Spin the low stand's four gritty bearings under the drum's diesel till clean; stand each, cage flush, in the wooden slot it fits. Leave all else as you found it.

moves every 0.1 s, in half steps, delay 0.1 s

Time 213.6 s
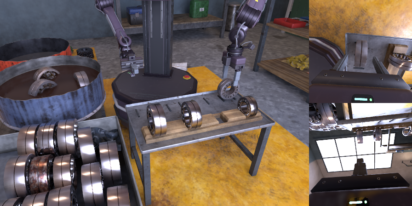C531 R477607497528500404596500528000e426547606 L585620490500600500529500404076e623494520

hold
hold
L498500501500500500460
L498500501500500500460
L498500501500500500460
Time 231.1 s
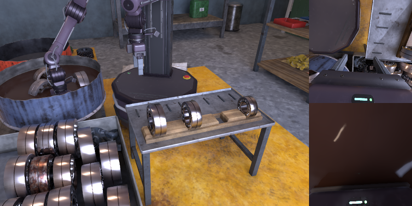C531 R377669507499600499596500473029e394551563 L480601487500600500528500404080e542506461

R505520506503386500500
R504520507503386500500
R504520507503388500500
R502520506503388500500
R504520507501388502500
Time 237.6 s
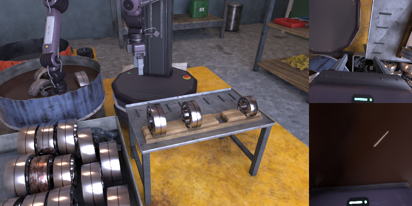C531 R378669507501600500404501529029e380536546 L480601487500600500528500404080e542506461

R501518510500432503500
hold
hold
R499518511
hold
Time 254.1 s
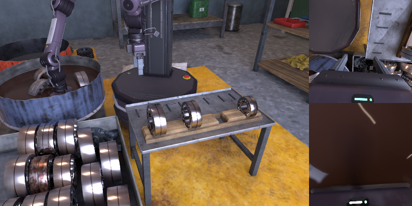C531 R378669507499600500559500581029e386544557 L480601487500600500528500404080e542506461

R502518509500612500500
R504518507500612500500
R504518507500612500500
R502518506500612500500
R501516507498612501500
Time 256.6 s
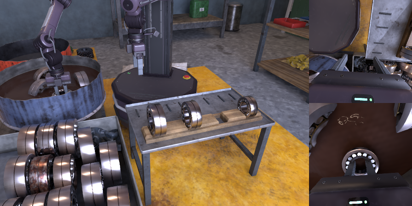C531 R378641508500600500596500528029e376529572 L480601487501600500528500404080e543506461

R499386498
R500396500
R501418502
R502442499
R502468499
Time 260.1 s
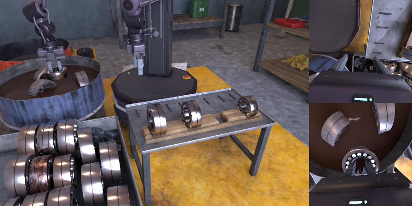C531 R378614508500600500596500528029e368511573 L480601487501600500528500404080e543506461

hold
hold
hold
hold
hold
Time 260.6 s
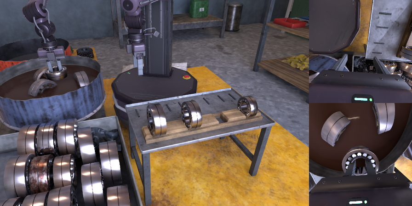C531 R378614508500600500596500528029e368511573 L480601487501600500528500404080e543506461

hold
R519490494490500498500
R536488487482500497500
R557484480475500493500
R570482474468500491500
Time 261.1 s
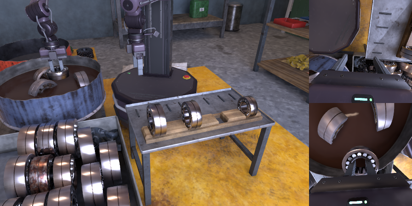C531 R382614507501600494596501528029e368507574 L480601487501600500528500404080e543506461

R581482472464498489500
R587480469463498487500
R586480468463500487500
R583482470463500487500
R584484472463500487500
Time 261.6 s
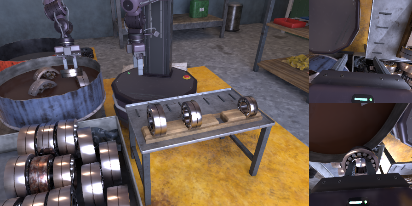C531 R404610498512591460596500529029e365494570 L480601487500600500528500404080e543506461

R581484472461500489500
R577486473461500489500
R576488474461500489500
R573488474461500489500
R570490477461500489500
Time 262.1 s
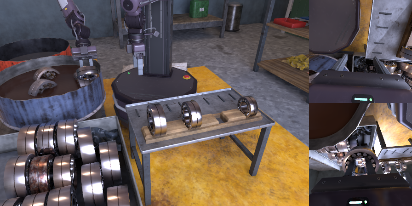C531 R425608491520570431596500529029e374516586 L480601487500600500528500404080e543506461

R568492478460500487500
R568494478460500487500
R568492478461500489500
R569492479461500489500
R569492479460500487500
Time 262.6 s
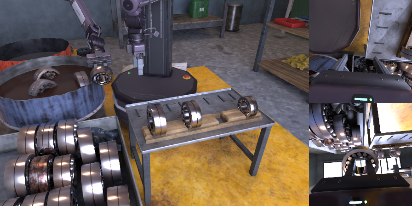C531 R443609484526540412596500528029e392537594 L480601487500600500528500404080e543506461

R569494482460500487500
R571494484461500489500
R570494487462500490500
R570494495472500492500
R571496505485500495500
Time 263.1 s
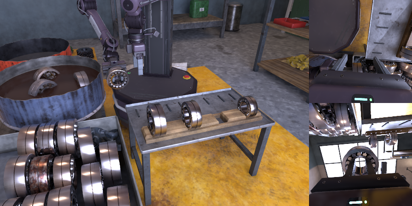C531 R461609480528506404596501528029e411552591 L480601487500600500528500404080e542506461

R571496515492498497500
R570494519
R560494517
R547496515 L501502502500500500460
R526498509 L501502502500500500460
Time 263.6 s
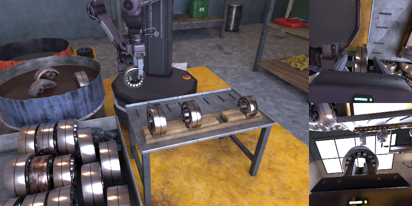C531 R478608483528501404596500528029e420555592 L480601487500600500528500404080e542506461

R511496504 L500500500500500500460
L500500500500500500460
L500502500500500500460
L501502502500500500460
L501502502500500500460
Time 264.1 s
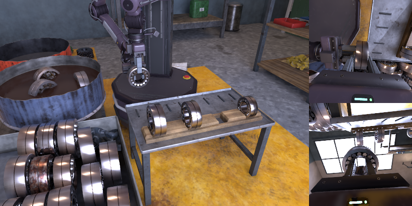C531 R480608484529501404596500529029e420555592 L480601486501600500528500404036e542506461

hold
hold
hold
hold
hold
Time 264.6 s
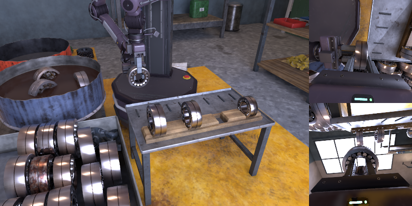C531 R480608484529501404596500529029e420555592 L480601486501600500528500404036e542506461

hold
hold
hold
hold
hold
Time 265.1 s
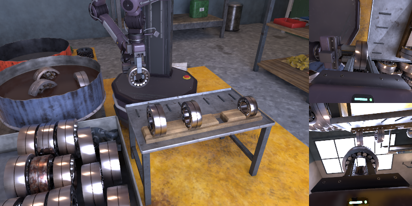C531 R480608484529501404596500529029e421555592 L480601486501600500528500404036e542506461

hold
hold
hold
hold
hold
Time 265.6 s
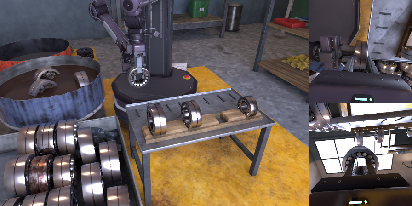C531 R480608484529501404596500529029e421555592 L480601486501600500528500404036e542506461

R502496499497500500490
R502496499497500500490
R500496500497500500490
hold
R499496498497500500490
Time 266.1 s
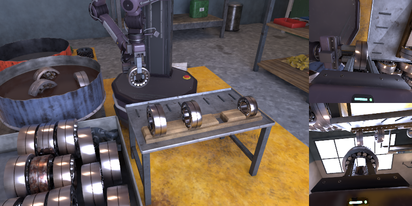C531 R480607484528500404596500528020e421555592 L480602487501600500528500404036e542506461

R500504500500500500481
hold
R500504503
R499504508
R492504531501500502500
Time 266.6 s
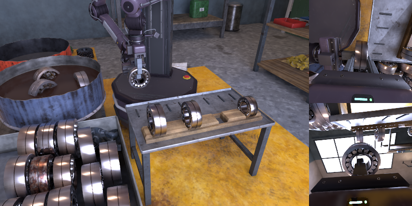C531 R480607484528500404596500528000e420555592 L480602487501600500528500404036e542507461

R486502552 L500490500498500501500
R483500560
R485498553 L502492499500498500500
R492500531 L516490491500492500500
R499502511 L534484481500484500500e539476493
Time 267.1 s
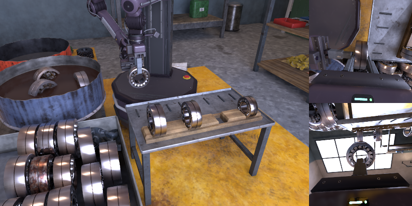C531 R477607497529501404596500529000e417550599 L480602486500600500529500404036e544506461

L553478473500474500500e553456491
L566474466500468500500e569448493
L575462461500466500500
L578462459500464500500
L575472458497462500500
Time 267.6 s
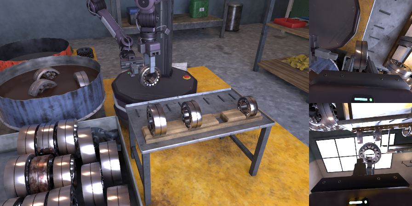C531 R477607497528500404596500528000e417550599 L495597479500600501551501414036e559498460

L577480460499462498500
L575482461500464500500
L574486463500464500500e577478531
L571492462500464500500
L568498462499462498500
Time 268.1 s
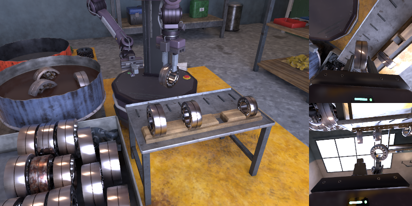C531 R477607497528500404596500528000e417550599 L517593467500600501580500440036e586494469

L566502464499462498500
R498502501 L565506465500464500500
L565510465500464500500
L565514468499462498500
L563516469499462498500
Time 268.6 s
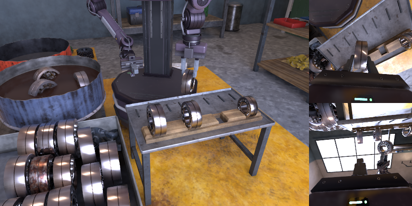C531 R477607497528500404596500528000e417550599 L536596456500600500596500472036e599495478

L563516466500464500500
L563514466500464500500
L563514466499464498500
L561514466499464498500
L559514467500464500500
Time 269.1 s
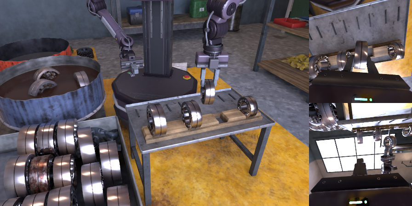C531 R477607497528500404596500528000e417550599 L554603447500600500600500507036e605497485

L549514474498468501500
L538518480499476498500
L521530490499488498500e492504491
L507538496
L500532500500500500500
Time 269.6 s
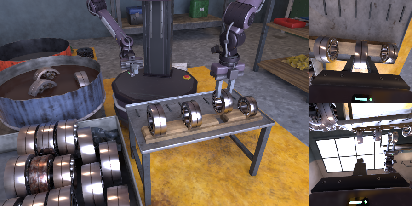C531 R477607497528500404596500528000e416550599 L564612441500600500596500528036e605500485

L498524501
L498520501
L500516503
L498506501
hold
